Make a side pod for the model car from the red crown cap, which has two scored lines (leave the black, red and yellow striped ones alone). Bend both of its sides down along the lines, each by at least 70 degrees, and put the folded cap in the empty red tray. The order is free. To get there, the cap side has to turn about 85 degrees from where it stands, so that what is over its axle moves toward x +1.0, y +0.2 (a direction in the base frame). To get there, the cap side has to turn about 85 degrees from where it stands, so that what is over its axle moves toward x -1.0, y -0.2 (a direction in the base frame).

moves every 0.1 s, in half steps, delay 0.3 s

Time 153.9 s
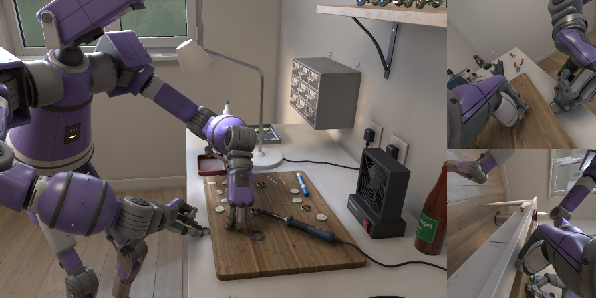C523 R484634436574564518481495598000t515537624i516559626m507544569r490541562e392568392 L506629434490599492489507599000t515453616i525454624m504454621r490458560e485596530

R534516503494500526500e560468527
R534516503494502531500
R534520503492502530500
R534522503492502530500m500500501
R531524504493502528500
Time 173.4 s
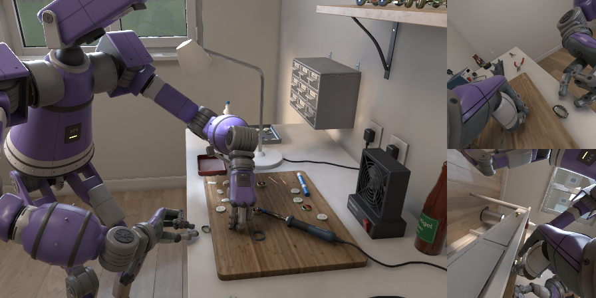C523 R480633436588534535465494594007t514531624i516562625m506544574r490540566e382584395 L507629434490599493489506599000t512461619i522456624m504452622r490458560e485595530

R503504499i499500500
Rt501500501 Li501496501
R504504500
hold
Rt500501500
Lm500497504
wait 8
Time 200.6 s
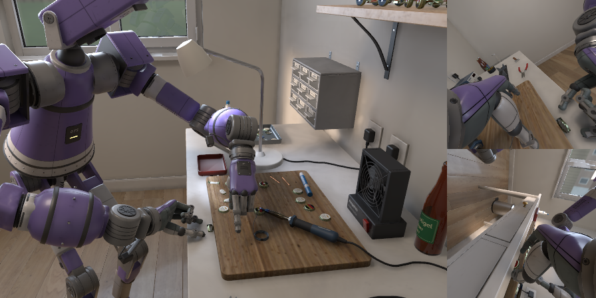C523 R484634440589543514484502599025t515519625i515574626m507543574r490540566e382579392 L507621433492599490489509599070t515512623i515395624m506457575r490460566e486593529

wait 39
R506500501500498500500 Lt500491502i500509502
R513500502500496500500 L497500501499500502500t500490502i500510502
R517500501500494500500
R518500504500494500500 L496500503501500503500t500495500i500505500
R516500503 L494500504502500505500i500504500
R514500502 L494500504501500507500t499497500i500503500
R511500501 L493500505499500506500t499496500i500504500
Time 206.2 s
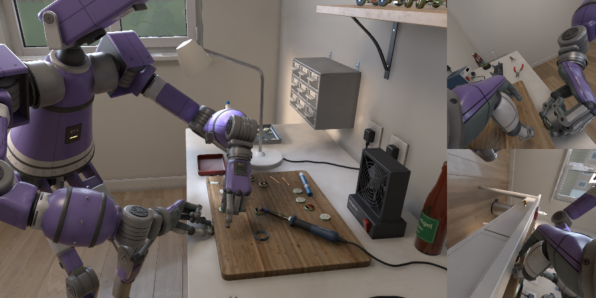C523 R489634441589543517480502598015t515524624i515565625m507543574r490540566e388579394 L501622437477597492486505599040t515492625i515417626m506456574r490460566e485595532

R495508497t505515494i503486493m500500497r500500497 L488510506500498509500t500497500i500505500
R490506497t506520491i504481490m500500497 L488510506500500509500t500496500i500505500
R486506498t503491504i498511505m499500504r500500504 L488510506500500509500t500496500i500506500
R486504498t503495504i498509505 L488510507502500510500t500496500i500506500
R487500496t503497504i499506504 L488510507502500510500t500496500i500506500
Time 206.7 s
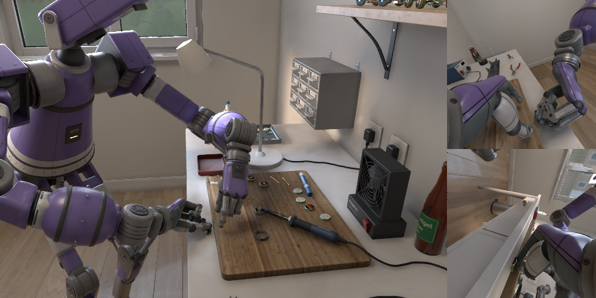C523 R489633441589542517480502598000t512541620i518549620m507543570r490540561e388579394 L497624438469595492485503599033t515488625i515423626m506456574r490460566e484597533

R488500497t501502502i500500502 L490510506501498507500t500495500i500506500
Rt500504500i500496500 Lt500495500i500506500
Rt500505500i501494500 Lt500495500i500506500
Rt500505500 Lt500495500i500506500
R500500500t500503499i501496499 Lt500495500i500507500
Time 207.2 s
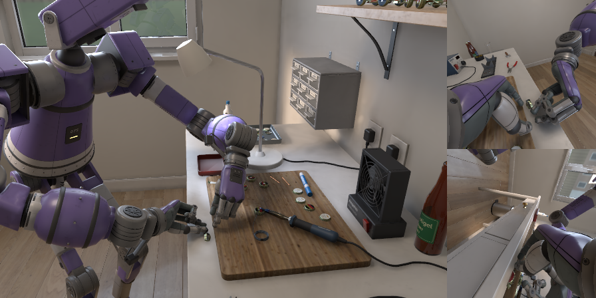C523 R486634440589543517480502598000t515538624i516556626m506543574r490540566e385579393 L494627440462592493484501599021t515481625i516433626m506457574r490460566e483599534

Rt502516494i503482493m501500498r500500498 Lt500494500i500507500
Rt502522490i504476489m501500497r500500497 Lt500494500i501506500
Rt501513495i502486494m500500497r500500497 Lt500494500
Rt501503499i501496499m500500497r500500497 Lt500494500
Rt501502499i501497499m500500497r500500497 Lt500494500
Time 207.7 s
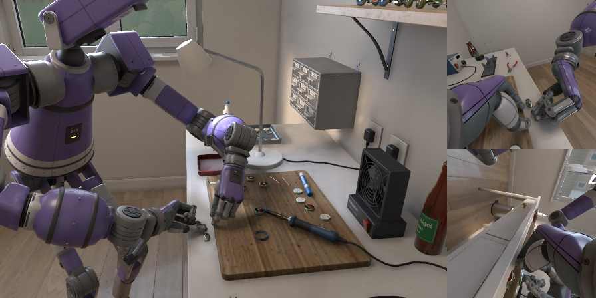C523 R486634440589543517480502598000t515542624i517551625m506543573r490540564e385579393 L494627440462592493484501599008t515473625i516442626m506456574r490460566e483599534

Rm500500497r500500497 Lt500494500
R498500499i501497499 Lt500498499i500501499
R493498501t501501499i500501500m500500501r500500501 L499500497t499496500i499500500
R487496498t500498500i499506501m500500505r500500505 L499500493
R484496492504502497500t500497500i499508501m500500506r500500506 L499500488499500502500t500498500
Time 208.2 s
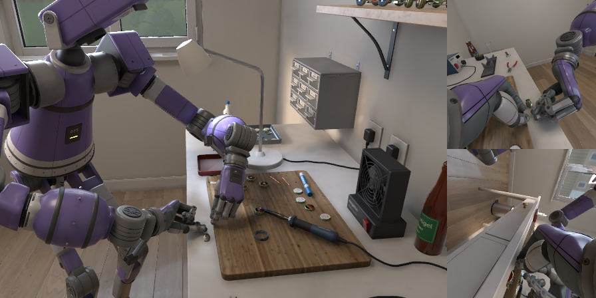C523 R486634440589543517480502598000t515539624i517550625m506544568r490540560e385579393 L494627440462592493484501599000t515465625i517445626m506456574r490460566e483599534

R483498485506504496500i499508501 L498500486501502503500
R488500479508506497500t500499500i499506501 L499502484501502503500
R494500475508506497500i499505500 L500504482501502503500
R499502471508506497500t500501500i499504500 L498508481
R504502473506504496500i499504500 L498508481499500502500
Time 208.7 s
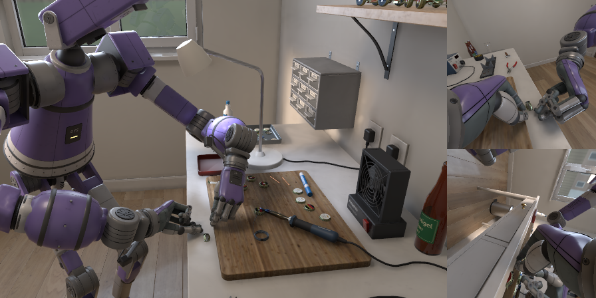C523 R482633437590540516483498599000t514536624i517553626m506543574r490540566e379580392 L494627437461592494485500599000t515462624i516444626m506456574r490460566e483598531

R506504478504504497500i500504500 L499510484498500504500
R507502486503502499500i500504500 L500508487
R509502491t501501500i500504500 L500506491500502500500
R509502495i499504500 L499504493500502500500
Rt500501500i499504500
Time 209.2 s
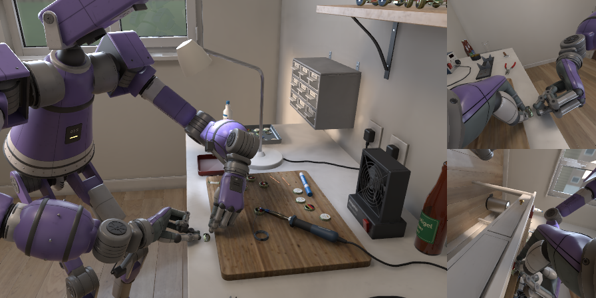C523 R482634431591538515487494599000t515537624i517552626m506543574r490540566e378583393 L493629433458591493485500599000t515462624i516444626m506456574r490460566e482598526

Ri499504500
Ri500504500
Ri499504500
Ri499504500
Ri499504500
R497498501i499504500
R497496501i499504500
Ri499504500
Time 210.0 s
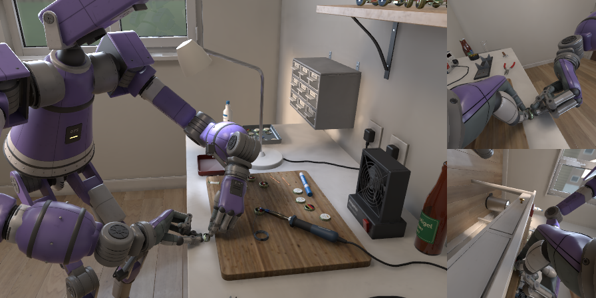C523 R484634430591538515486494599000t515538624i517552626m506543574r490540566e379583393 L493630432458591494486500599000t515462624i516444626m506456574r490460566e482598525

Ri499504500
Ri499504500
Ri499504500
Ri499504500
Ri499504500
Ri499504500
Ri499504500
Ri499505500
Ri499505500
Ri499504500
Ri499504500
Ri499504500
Ri499504500
Ri499504500
Ri499504500
Ri499504500
Ri499504500
Ri499504500
Ri499504500
Ri499504500
Ri499504500
Ri499504500
Ri499505500
Ri499505500
Ri499504500
Ri499504500
Ri499504500
Ri499504500
Ri499504500
Ri499504500
Ri499504500
Ri499504500
Ri499504500
Ri499504500
Ri499504500
Ri499504500
Ri499505500
Ri499505500
Ri499504500
Ri499504500
Ri499504500
Ri499504500
Ri499504500
Ri499504500
Ri499504500
Ri499504500
Ri499504500
Ri499504500
Ri499504500
Ri499504500
Ri499505500
Ri499505500
Ri499504500
Ri499504500
Ri499504500
Ri499504500
Ri499504500
Ri499504500
Ri499504500
Ri499504500
Ri499504500
Ri499504500
Ri499504500
Ri499505500
Ri499505500
Ri499504500
Ri499504500
Ri499504500
R502502501i499504500 L499504502496498500500
R504502502i499504500 L499508502489494499500
R504502502i499504500 L497508501
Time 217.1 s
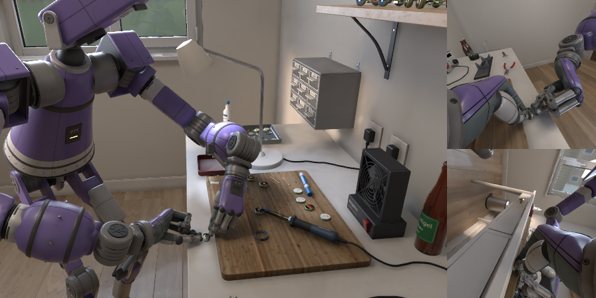C523 R483633430591538515486494599000t515538624i517552626m506543574r490540566e378583393 L493630432458591494486500599000t515462624i516444626m506456574r490460566e482598525

R504502502i499504500 L497506501
Ri499504500 L498504499498500499500
R502500501i499504500 L498504499
Ri499504500 L498504499
Ri499505500 L496506498
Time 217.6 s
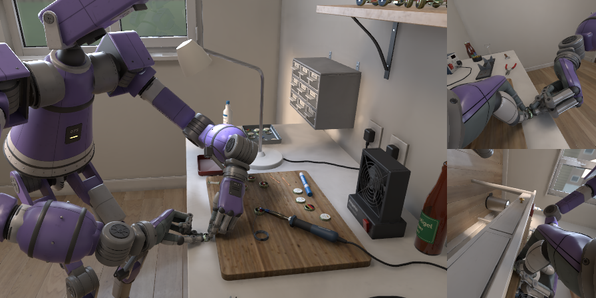C523 R484634431591538515486494599000t515538624i517551626m506543574r490540566e379583393 L493632432459590488483506598000t515462624i516444626m506456574r490460566e480601528

R502500501i499505500 L494508499
R504500502i499505500 L494510499i500500499
Ri499506499 L494512499
R506500501i499507499 L491514500
Ri499508498 L489516499
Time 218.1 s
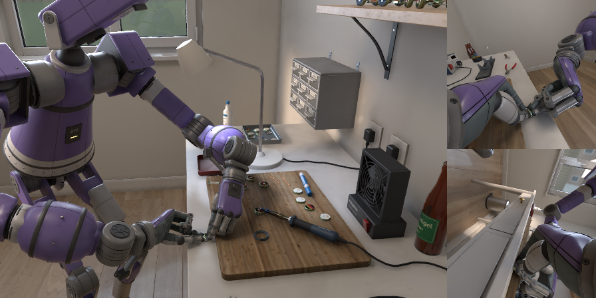C523 R484634431591538515486494599000t515538624i517551626m506543574r490540566e379583393 L492632431459591487483506598000t515462624i516444626m506456574r490460566e480601528

Ri499507500 Lt501498500i501503499
R506502501t500504499i500501500 L489516499t501494498i501507498m500500498r500500498
Rt501515494i502487496m500500498r500500498 Lm500500497r500500497
Rt504528486i505474488m500500497r500500497 Lm500500497
Rt505536479i507467481m500500497 Lm500500497r500500497
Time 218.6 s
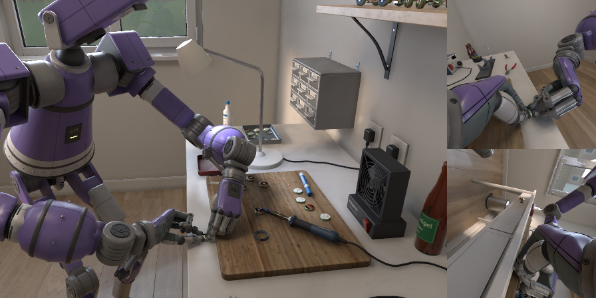C523 R484634431591538515487494599000t515539624i516557623m506544574r490540566e380583394 L492632431460591487483507598000t515461624i516443625m506456574r490460566e480601528

Rt505533481i506471482m500500497r500500497 L489514499m500500497r500499498
Rt505530484i506474485m500500497r500500497
R505500503t501496501i499506502m500500503r500500503
R504500502t502508497i501496498m500500503r500500503 L494512499m500500499r500500499
Rt503518493i503486494m500500499r500501500 L498508499
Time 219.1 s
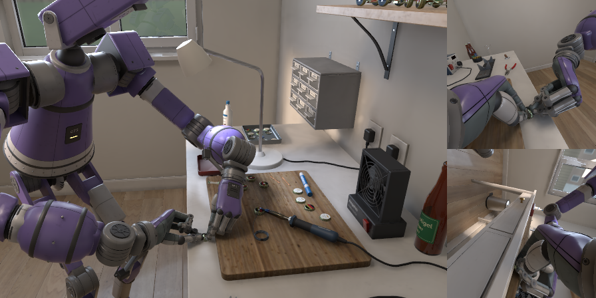C523 R484634431591538515487494599000t514543623i517551623m506544570r490540561e379583394 L492632431460591487483507598000t513461624i516445625m506456569r490459561e480602528

R502500501t503519492r500500497 L502502501
Rr500500497 L504498502502500501500
R497510496t500493502i492507503m500500504r500499504 L502496501500492500500
Ri491513505 L499492502500482500500m500500499r500500499
Ri491515505r500500504 L497494505500478500500t500503501i499497501m500500505r500501505
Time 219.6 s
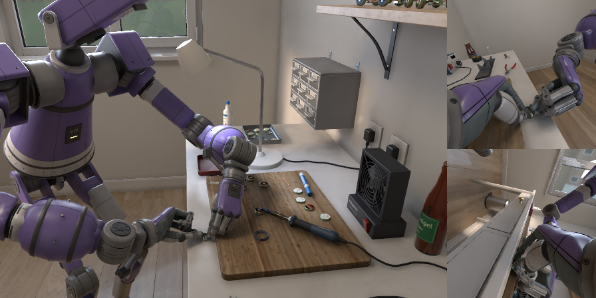C523 R485633431592537515486494599000t513552619i523544621m506544569r490540561e380583393 L493632432459590488483506598000t515459623i517447624m506456568r490459561e480601528

Ri496509503 L497496505500478500500
Ri499507502 L496500503500486500500m500500505
Lr500500502
hold
hold
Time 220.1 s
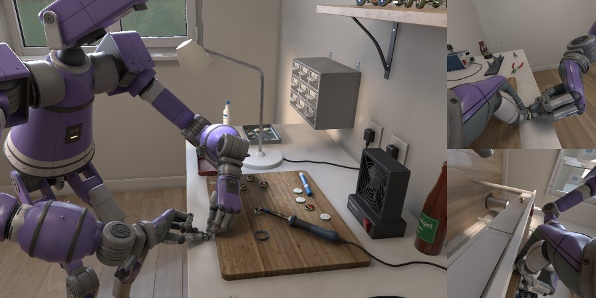C523 R484634431591538515486494599000t515538624i516556626m506544574r490540566e379583393 L492631432462590481467506594000t515461624i516444625m506456573r490460565e478603533

L502500496500510500500
L503502495500520500500
R500502500 L503504495500516500500
L503504499
L499506502
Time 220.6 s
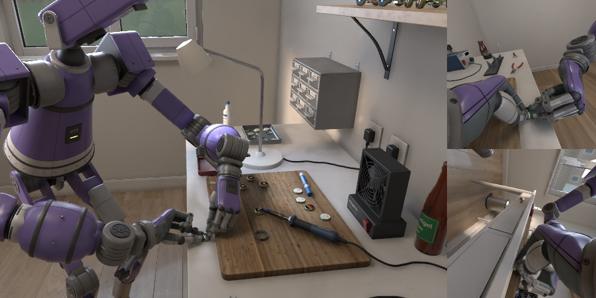C523 R485634431591538515486494599000t515538624i516556626m506544574r490540566e379583393 L492631432460590485476506597000t515462624i516444625m506456574r490460566e479602531

R502500501 L497510501t500501501
R504502500 L496512498
R506502501 L494516499
R509502500 L491520500
R511502501 L489522499
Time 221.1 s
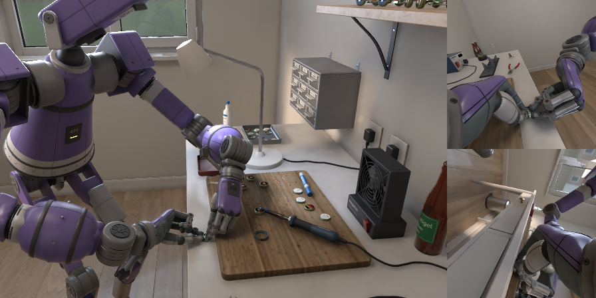C523 R485634431591538515486494599000t515538624i516556626m506544574r490540566e380583394 L492632431460590484477506597000t515461624i516444625m506456574r490460566e479602530

L487524498t500502500
R513502502 L486524498
hold
L483526499t500502501
Rt499498501 Lt500502501
hold
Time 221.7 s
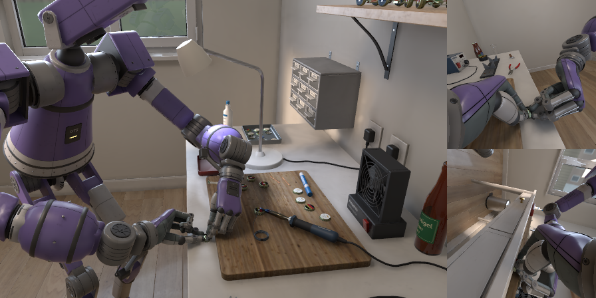C523 R485634431591538515487494599000t515538624i516556626m506544574r490540566e380583394 L492632431461591484476507597000t515462624i516445625m506456574r490460566e479602530

R513502500501500498500 Li500499501
hold
hold
hold
L483528499t502502501i500497500
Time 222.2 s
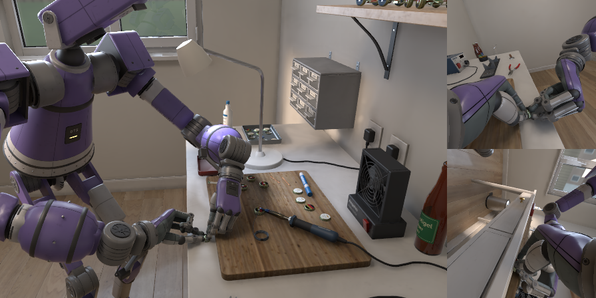C523 R485634431592538515487494599000t515539624i516556626m506544574r490540566e380584394 L492632431461591483476508597000t514462624i516445626m506456574r490460566e479603530

Ri499499500
L482530500
L483530499
R514502498 Lt504503502
Ri499501500 Lt505504502
Rt499500499 Li500502500
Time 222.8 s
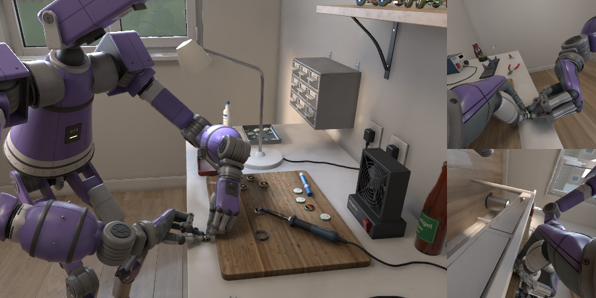C523 R485634431592537515487494599000t515537625i516555626m506544574r490540566e380584394 L491631431461591484476507597000t512461624i516442626m506456574r490460566e479603530

Ri499502500 L487532500t505505502i500503500
Ri499502500 Lt506506502i500504500
Ri499503500 L487530500i500504499
R507502499t499501500 L489524499i500505499
R503502499 L491518500t506507501
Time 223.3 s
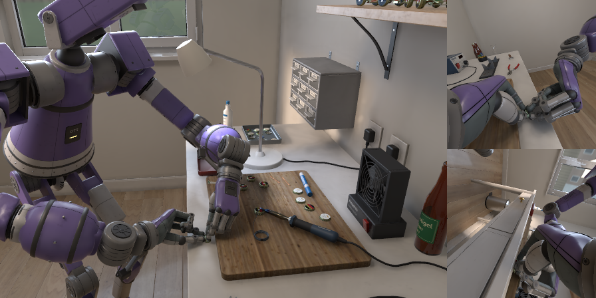C523 R485634431592537515486494599000t515536624i516555625m506544574r490540566e380584394 L491631431461591484476507597000t513460624i516441627m506456574r490460566e479603530

Rt499502500i499501501 L493516501i501506498
hold
R500500500 L500500500500500500500t504507502
Rt499501500
Rt501500500 Lt503505502i500501500
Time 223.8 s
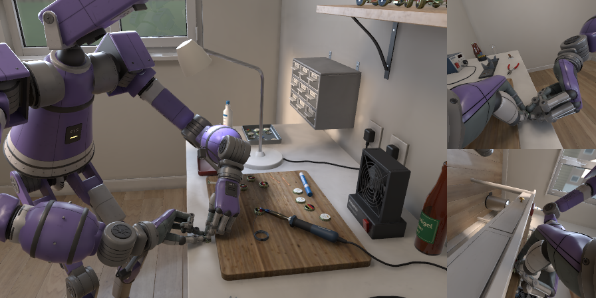C523 R485634431592537515486493599000t514538624i516556626m506544574r490540566e380584394 L491632431461591484477507597000t516462624i516444626m506456574r490460566e479603530

Lt502503501i499498500
Ri500499500 Li500497501
Ri500498500 Lt502502501
R501500498 L497500501t501502500
R496498498i500498499 L498496499
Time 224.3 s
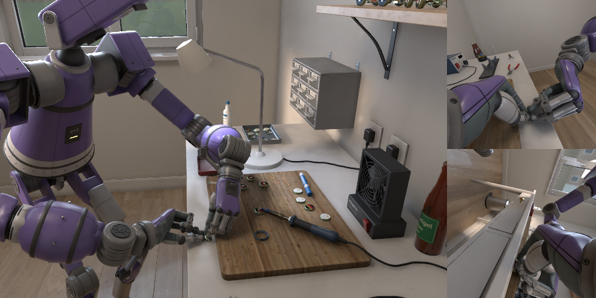C523 R485634431592537515486494599000t515538624i516558626m506544574r490540566e380584394 L491631431461591484477507597000t517465625i516445625m506456574r490460566e479602530

R494496495497498510500i500498499 L501494498501500503500t501501500
R492494494496496522500i500498499 L505492498500500504500
R494494495495494529500i500501500 L511494501499500506500t498497500
R497496496494494531500i500501500 L512498499499500506500t498497499
R499498497496496522500 L507500499
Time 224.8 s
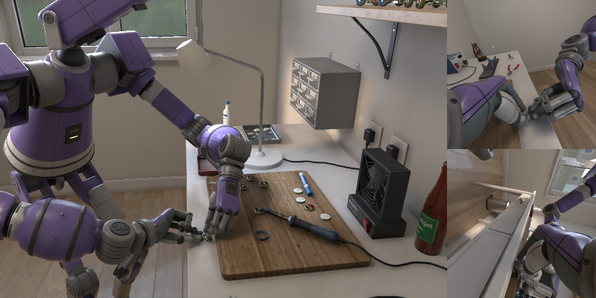C523 R483633430588544516485494599000t515538624i516555625m506544574r490540566e381579392 L492630431459590485477506597001t517466625i516444626m506456574r490460566e479602529

L503500499
hold
L500500500502500501500
hold
hold
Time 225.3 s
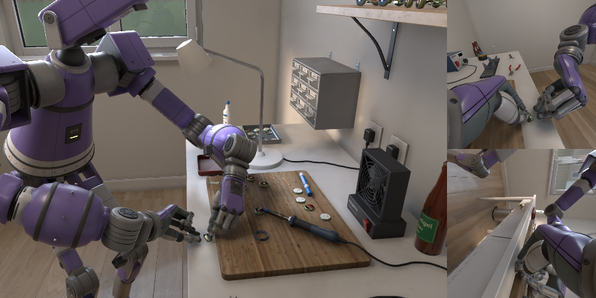C523 R483633430580557517483494598000t515538624i516556625m506544574r490540566e385572391 L493630431457589484476506597000t516463624i516444626m506456574r490460566e480601528

R498504499502500486500 L501502503502500487500
R497506501507500472500 L500502504504500478500
R496510500507500466500 L497504505504500473500
R496510498507500466500 L498506504504500473500
R498508499504500478500 L498508504503500484500
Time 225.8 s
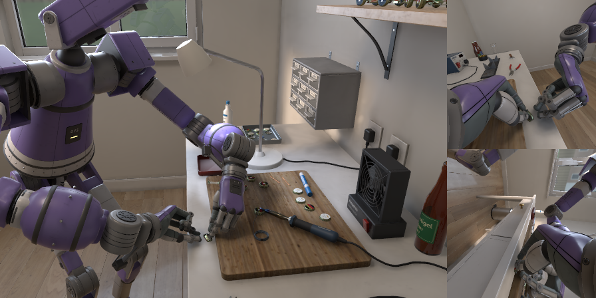C523 R483633430585549518483494598000t515538624i516556625m506544574r490540566e382577391 L494630431464592486477505597000t516463624i516444626m506456574r490460566e480601529

R500506500 L499506502t499500500
L500506500
R500504500 L498504499
R500506500 L496502498501500503500i499500499
R502506501 L494502499500500504500
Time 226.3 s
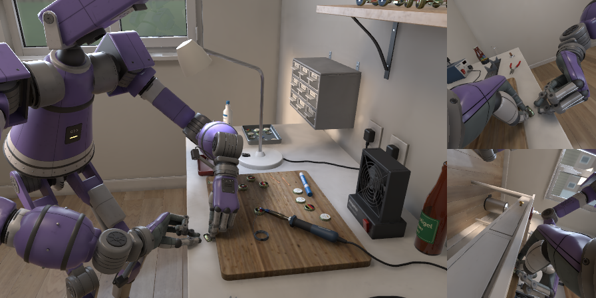C523 R482634430592534519482494598000t515538624i516556625m506544574r490540566e378585394 L493632432476596488478506597000t516462624i517444626m506456574r490460566e480601531

L492502498499500506500i499500500
L492502498498500508500
L495502497497500510500
L495502497497500510500
Rt502499501 L496502498498500508500
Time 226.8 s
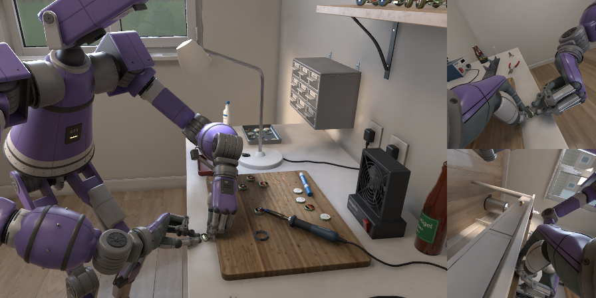C523 R483635430592534519482494598000t514538624i516556625m506544574r490540566e378585394 L492632432472595488477506597000t515462624i516444626m506456574r490460566e480602531

L496500500
Rt503499501
Ri500499500
Lt502500501
hold
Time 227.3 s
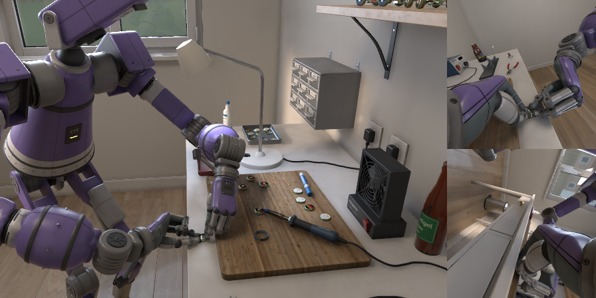C523 R482635430592534519482494598000t514538625i516556625m506544574r490540566e378585394 L490632431467593486477506597000t514462624i516444626m506456574r490460566e479603530

Rt503499500 L500502500499498502500
L500502500499492502500
R503506499t504499500 L501502503500486500500t502501500
Ri500500501 L501502503500482500500t503501500
L499502502500482500500
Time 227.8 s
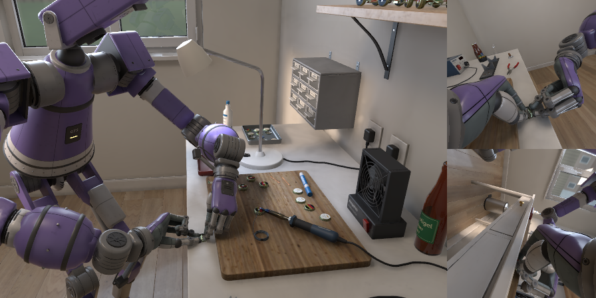C523 R482635430592534520482494598000t514538625i516555625m506544574r490540566e378585394 L491632431466593485474506597000t514462625i516444626m506456574r490460566e479603531

L497502501500488500500
L496502498
R504506500t504499500i500501499 L495506497t503502500
L493508497
R506506501i500502499 L491510496
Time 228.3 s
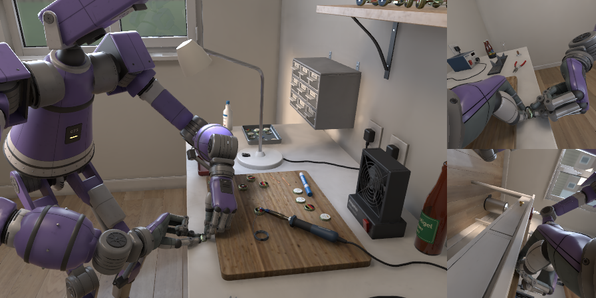C523 R482635430592534520481494598000t514538624i516555626m506544574r490540566e378585394 L491632432469593481463506593000t514461624i516444626m506456574r490460566e477605533

R508508502 L491512496t504503501
R510508503t505499501 L488514497
R513508502 L488516497
L487518496t506504502
R514508502i499503502 Li500501500
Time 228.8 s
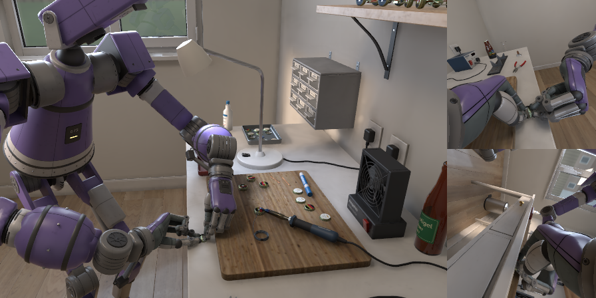C523 R483635430592534520481494598000t514538624i516555624m506544574r490540566e379585394 L490632432469593481463507593000t513460623i516444626m506456574r490460566e477605533

L487520496t507505502
Li500501499
Ri499505501 Lt508506502
hold
Ri499506502 Lt509507503i500502500
Rt506499500i499506502 L485520495
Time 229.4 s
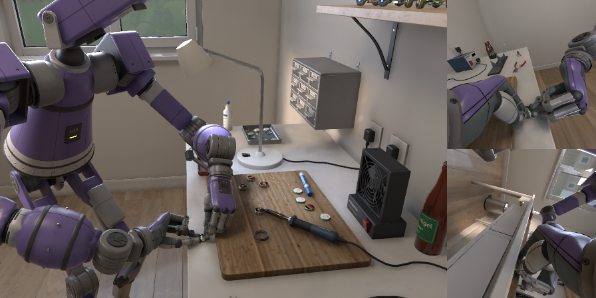C523 R483635430592534520481494598000t514538624i516553625m506544574r490540566e379585394 L490632432470593481463507593000t513460623i516443625m506456574r490460566e477605533

R516508503 Lt510507503
Ri499507502 L482520496t511508502
R519508502i499508502 L482522496t512508502
Ri499509502 L482522496
Lt513509502i500502499
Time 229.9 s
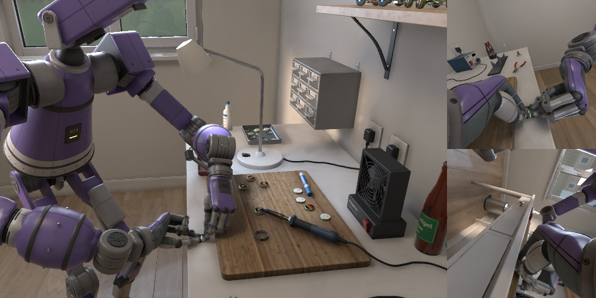C523 R483635430592534520481494598000t515537624i516553625m506544574r490540566e379585394 L490632432470593481463507593000t512460624i516444626m506456574r490460566e477605533

Ri498509503 Lt514509502
Ri498510503 Lt515509502
Rt506499501
Rt506500501 Lt516509502
R521508503i498512502 Lt517509502
L479520497t517509503
Rt507499501i498512503 L478520496t518509503
R522508506 Lt519509503
